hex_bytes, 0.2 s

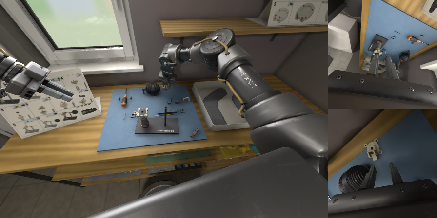R 21 497 646, -2 94 35, 96 12 -26, 35. L -349 273 295, 54 83 16, -28 0 96, 18. Base. Head -16 50. Camera 1400, 0 76 65, 100 0 0

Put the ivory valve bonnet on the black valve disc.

8FA7388457878936B1AF2800800800800800800D6F800800800800800
